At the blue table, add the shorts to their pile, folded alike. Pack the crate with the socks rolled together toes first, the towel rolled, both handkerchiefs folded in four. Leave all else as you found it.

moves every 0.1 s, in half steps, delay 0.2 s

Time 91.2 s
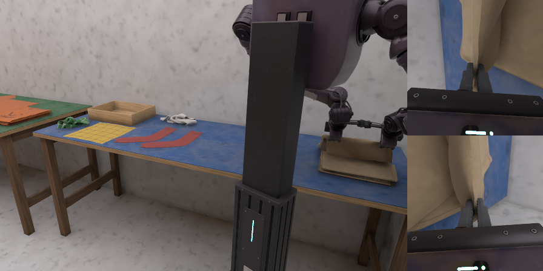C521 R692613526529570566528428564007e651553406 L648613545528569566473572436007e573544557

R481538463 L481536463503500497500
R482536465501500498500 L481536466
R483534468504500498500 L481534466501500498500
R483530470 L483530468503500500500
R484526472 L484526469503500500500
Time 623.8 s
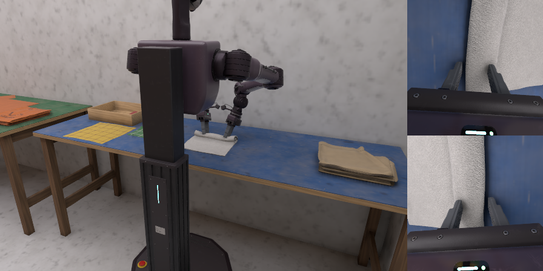C521 R532639622465591479537534586045e580547573 L503640636509591460463466414045e435547635

R496500492500500500497 L496498492500500500497e500496503
R496500492 L498498493
R496500492500500500497 L498500493500500500497
R497500495 L498500493
R498500493500500500497 L496498492500500500497
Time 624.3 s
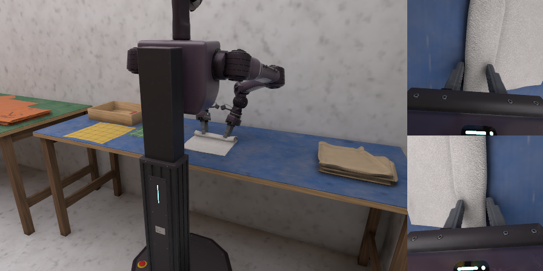C521 R532639620465591479537534586036e581546572 L502639634509591460463466414036e434545635

R496500492 L496498492
R496500492500500500497 L498500493500500500497
R498500493 L498500493
R498500496500500500497 L497500495500500500497
hold
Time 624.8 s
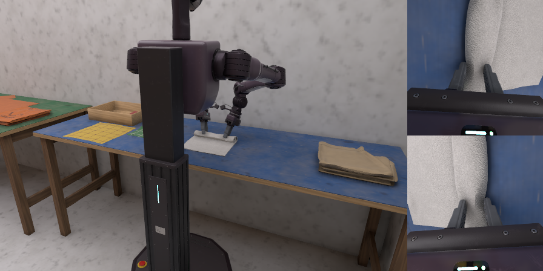C521 R531638619465591479537535586030e582546571 L502638633509591460463466414030e433545635

R497500497500500500497 L498502499500500500497
hold
R500502497501500498497 L498502499500500500497
hold
R500502497500500500497 L498500499500500500497
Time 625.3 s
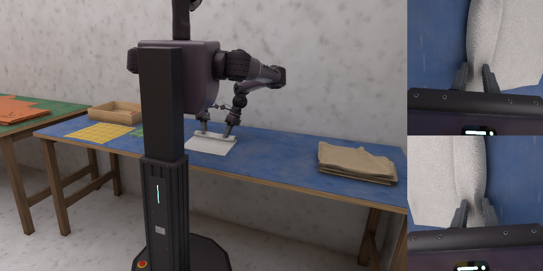C521 R531638619465591479537534586022e582546571 L502638632509591460463466414023e432545635

hold
R498502499504500498497 L501500498507500498497
R498500499512500495500 L500498497514500496500
R498494496519498490497 L498494496519502492497
R498490493526498488500 L497490495526502490500
